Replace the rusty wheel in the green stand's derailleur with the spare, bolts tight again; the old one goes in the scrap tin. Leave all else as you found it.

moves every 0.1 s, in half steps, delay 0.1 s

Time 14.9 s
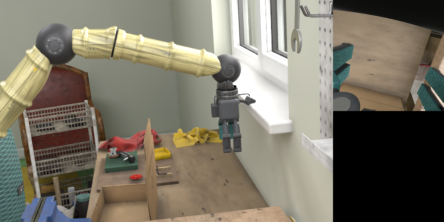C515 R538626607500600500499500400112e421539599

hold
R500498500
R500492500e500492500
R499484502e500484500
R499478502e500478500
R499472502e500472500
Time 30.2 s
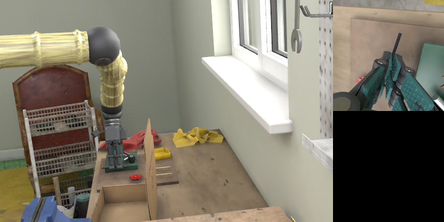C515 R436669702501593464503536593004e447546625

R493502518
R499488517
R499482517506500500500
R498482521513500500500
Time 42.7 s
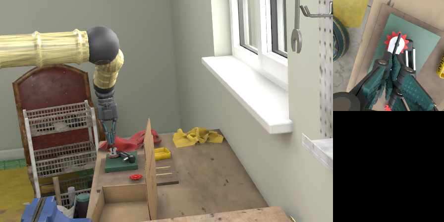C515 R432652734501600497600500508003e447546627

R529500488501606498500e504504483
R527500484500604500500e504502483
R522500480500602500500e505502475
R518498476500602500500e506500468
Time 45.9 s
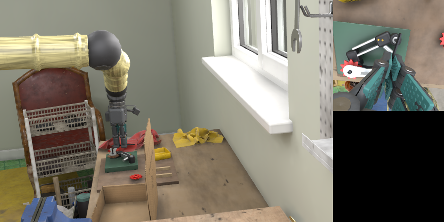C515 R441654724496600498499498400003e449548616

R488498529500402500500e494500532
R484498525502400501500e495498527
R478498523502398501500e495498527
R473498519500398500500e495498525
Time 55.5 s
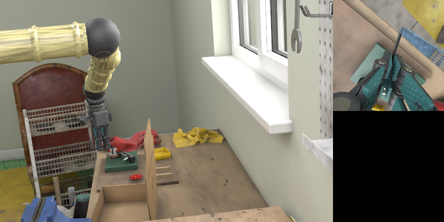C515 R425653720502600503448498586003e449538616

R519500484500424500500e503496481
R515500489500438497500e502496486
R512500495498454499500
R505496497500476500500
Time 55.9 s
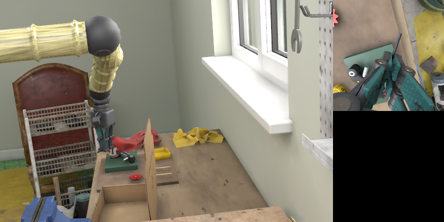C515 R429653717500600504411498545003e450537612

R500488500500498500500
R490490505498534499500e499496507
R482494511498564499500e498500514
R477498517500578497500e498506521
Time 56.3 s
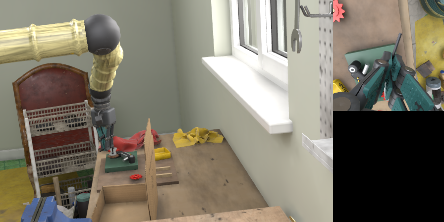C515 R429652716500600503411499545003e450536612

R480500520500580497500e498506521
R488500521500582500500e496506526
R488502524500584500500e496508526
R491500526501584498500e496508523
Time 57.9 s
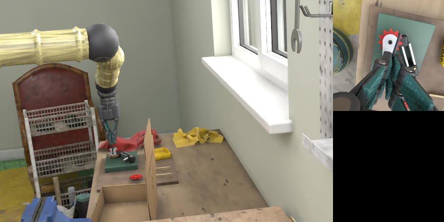C515 R434652733500600497599500489003e447544627

R525500482501604498500e505502478
R521500478500602500500e506500471
R518498476500602500500e506498468
R510500472498600499500e506498465
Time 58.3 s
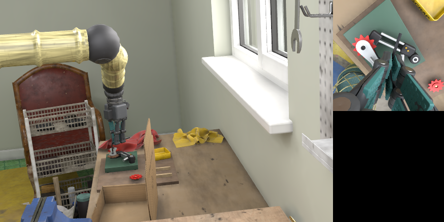C515 R440652730498600498561500421003e448544622

R506498471500598500500e506492468
R499502470500596500500e506498465
R498498472500594500500e505498470
R491500474500594500500e504496474
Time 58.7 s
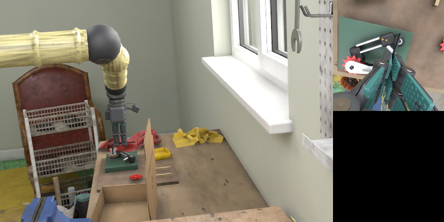C515 R441652724497600500491500400003e449544615

R485502474500592500500e503498471
R481502479500588500500e502500479
R483500483500582500500e502498486
R486502491500552500500e501498493
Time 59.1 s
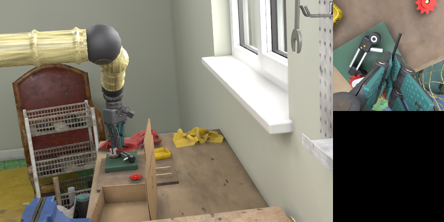C515 R439652718497600502429500429003e450543609

R494500498e500498500
R500502500499500502500e500502500
R502504501500494500500e503506503
R503504503500488500500e499506507
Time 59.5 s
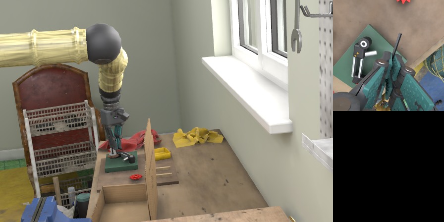C515 R437653717497600503415499447003e450542608

R503502505498484499500
R500502503498494499500
R497502500500508500500
R497500497500510500500
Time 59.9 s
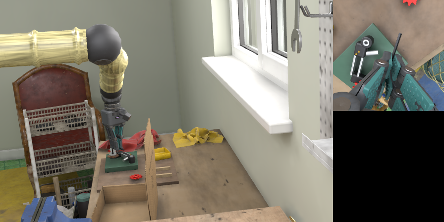C515 R438653718498600502419499441003e450543609

hold
hold
R503500503500482500500e500504500
R509500508499460502500
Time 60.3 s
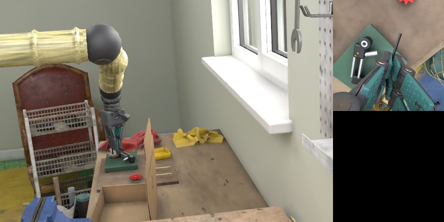C515 R438653717498600502417499445003e450543609

R514498514499438502500e498504514
R516498521500420500500e498506521
R513498524500412500500e496504526
R509500526500410500500e496502533
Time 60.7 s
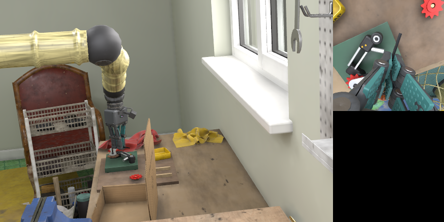C515 R440653720496600500449498414003e450544612

R504498529501406498500e495504530
R500500528503406500500e495506530
R494500529502404501500e494502535
R488500529500402500500e494502529
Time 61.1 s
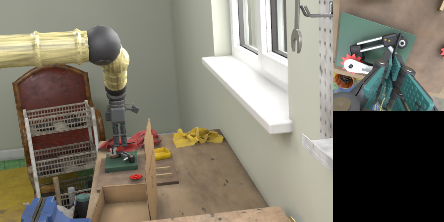C515 R441653726497600498517499401003e449544619

R482498527501400498500e494502532
R478500523500398500500e494500529
R475500518500396500500e495500525
R471498512502396501500e497496513
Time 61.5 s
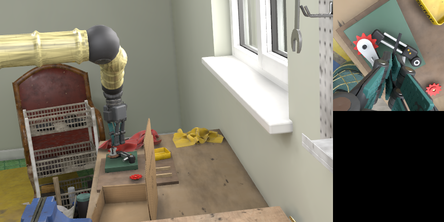C515 R438653732500600496580498441003e447545626

R469500508500396503500e498496509
R467500501500396503500e499494504
R468500494500398500500e500494503
R471500488500398500500e502492491
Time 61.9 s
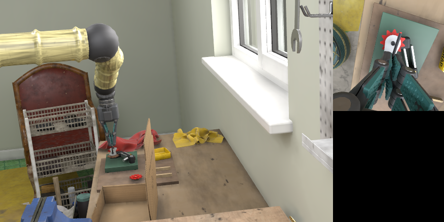C515 R431653733502600497599499516003e447543628

R475500484499400502500e503494487
R478498479499402502500e504488483
R482502475499404502500e504490483
R488500474499406502500e505488478
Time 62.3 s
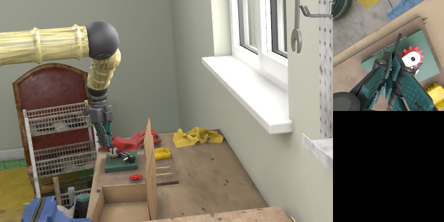C515 R425653730504600500560498580003e447541626

R494500474499408502500e505492478
R498500472499412502500e506492474
R503500471499414502500
R506500474498416499500e504490477
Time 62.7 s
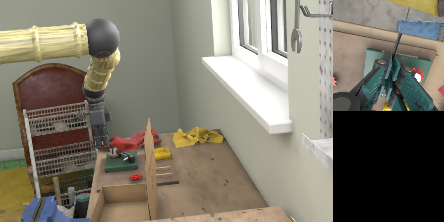C515 R424653724502600502494498600003e449539620

R511500478498418499500e504496477
R515500479500418500500
R518500481500418500500e502492479
R517500486498424499500e502498486
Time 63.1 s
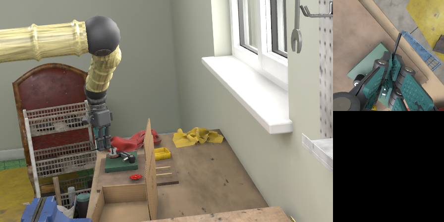C515 R426653719501600504435498576003e449537615

R516500490498438499500e501498493
R512500495500456500500e501494493
R507496498501476498500e501496493
R502490501498498499500
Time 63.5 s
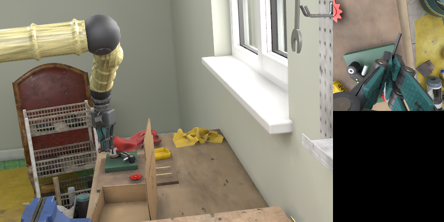C515 R429653716500600504408498538003e450536612

R490490505498534499500
R481496510498564499500e498502514
R479496516498578499500e497508519
R482498519500580500500e496506526
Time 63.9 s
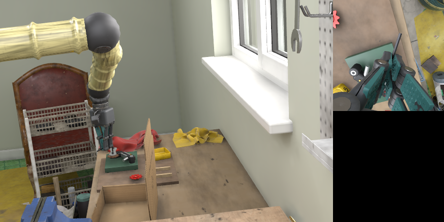C515 R428652717501600503418499557003e450535613

R485500521501582498500e496504526
R488500524501582498500e496508523
R489504525500584500500e496514523
R498498527500588500500e495508527
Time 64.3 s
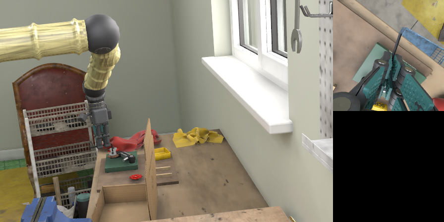C515 R424652722503600502467499594003e449537618

R502498528501590498500e495508527
R504502527501590498500e495512525
R511498527501594498500e496510520
R515500526500596500500e496512517
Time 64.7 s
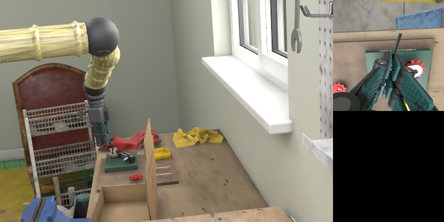C515 R424652728503600500534499594003e448539624

R520500522500598500500e496510517
R524500518501600498500e497506513
R527500512501602498500e499508504
R530498507500604500500e500510500
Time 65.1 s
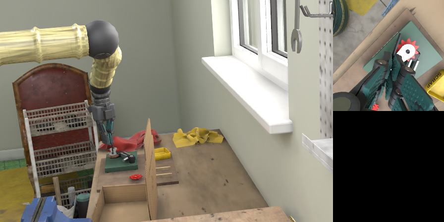C515 R429652733502600498589499546003e447541628

R533500502500606500500e501508496
R531498495501606498500e503502487
R529500488501604498500e504502483
R525500482500604500500e504500483
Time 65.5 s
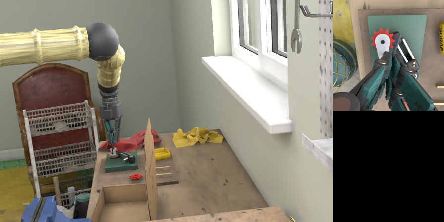C515 R435652733500600497595500468003e447543627

R522500477500604500500e505498478
R516502475500602500500e506500471
R512500473500598500500e506496468
R508498472500598500500e506496468
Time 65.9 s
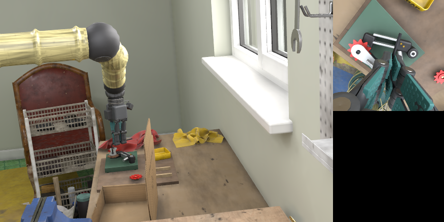C515 R440652729497600498545500410003e448543621

R499502470500598500500e506500465
R496500471500594500500e506494465
R491496474500592500500e504488474
R484500476498592499500e504494474
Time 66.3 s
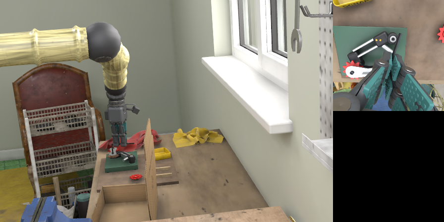C515 R441652722497600501473500404003e450541614

R481498479498590499500e504494480
R481502482500582500500e504498483
R489500491500550500500e503498490
R494504498
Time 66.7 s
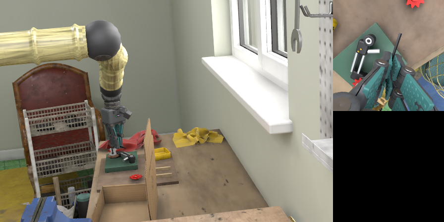C515 R438652717498600502419500441003e450540609

R499504502
R500504503500496500500
R503502503500488500500
R503504503500484500500
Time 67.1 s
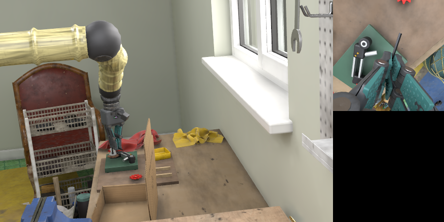C515 R437653717498600502416499446003e450540609

R502504501500494500500
R498500499500508500500
R498498499500510500500
hold
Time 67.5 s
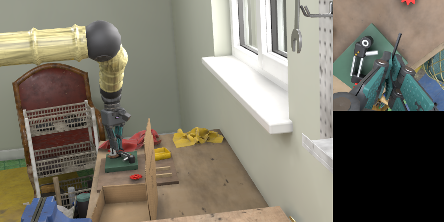C515 R438653717498600502418499443003e450540610

R500500500
hold
R500500500500498500500
R505500504500482500500
R509500508500462500500
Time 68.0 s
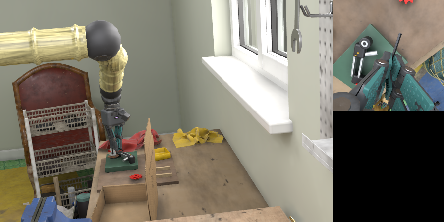C515 R438653717497600502417499444003e450540610

R512500513500440500500
R514500520500420500500
R513500524498412499500
R508498528500410497500
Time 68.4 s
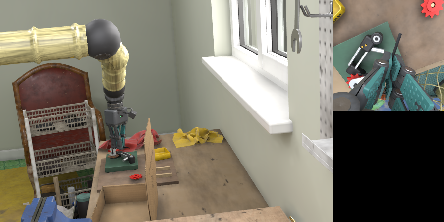C515 R440653720496600501449499414003e450539614

R504500529501408498500
R500500531500404500500
R494500529500402500500
R488500529500402500500
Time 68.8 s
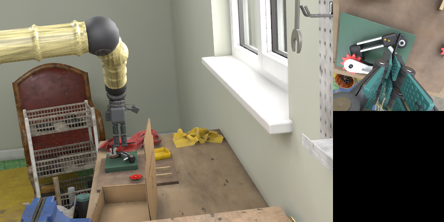C515 R441653726497600498517498401003e448538622

R482498527500400500500
R479498522502398501500
R475498518502398501500
R471498512500396500500
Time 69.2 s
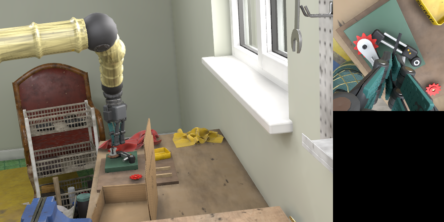C515 R438653732500600497581498441003e446535630

R468498507500396500500
R467500501499396502500
R468498494499396502500
R471498488499398502500
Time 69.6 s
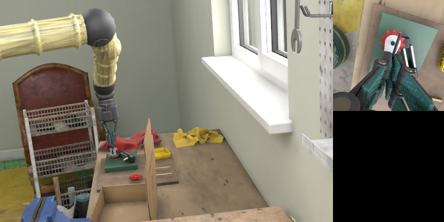C515 R431653733503600497599498516003e445532634

R475498484499400502500e519576443
R478500479497402500500e520578439
R485502474500404503500e511526459
R489502475499406502500e508496472
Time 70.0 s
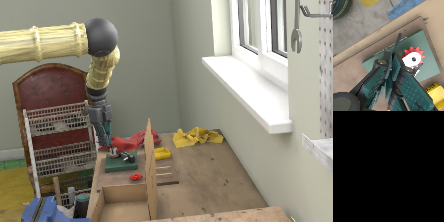C515 R425653730504600499560498580003e447540627

R489502475499408502500
R494502474499412502500e505490475
R503502471499414502500e505496473
R508502472499416502500e505494473
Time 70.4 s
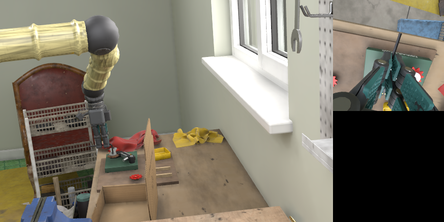C515 R424653724504600502494498600003e448537621

R511502475499418502500
R514502480499418502500e503494481
R516502482497418500500e504502474
R519502484499422502500e503500481
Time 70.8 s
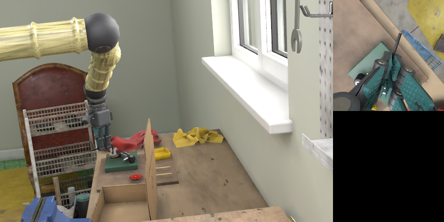C515 R426653719502600504436499577003e449535615

R518502489499438502500e502498486
R511502496498456499500e501498493
R501496498498476499500e500498500
R502488501499496502500
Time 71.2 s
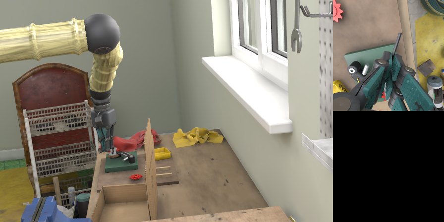C515 R429653716501600504408499538003e450535612

R493486505500526500500
R485484508500552500500e499494504
R480482517500572500500e498496512
R481488523500582500500e496498523
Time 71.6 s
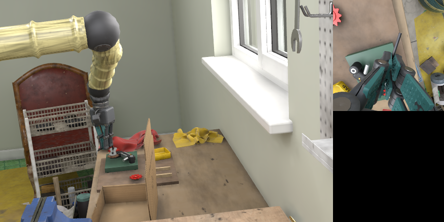C515 R428650717501600504415499553003e450534613

R485494530500584500500e495500530
R489500535500582500500e495510537
R492500538501582498500e493506539
R496500539501584498500e492506540
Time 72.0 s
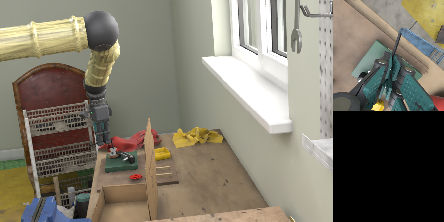C515 R425649723502600502463499593003e449534619

R499498538500586500500e493510536
R506496539500586500500e492508538
R507502538501584498500e492508535
R510502535501584498500e493514530
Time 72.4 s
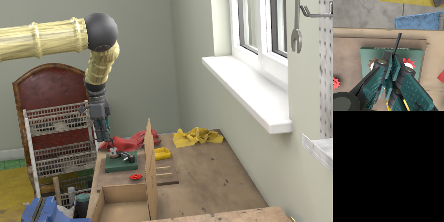C515 R425648732503600500526499596003e447536628

R516498534501582498500e493512530
R519500530500582500500e491506529
R521500528500582500500e493508523
R522500524501582498500e494512519
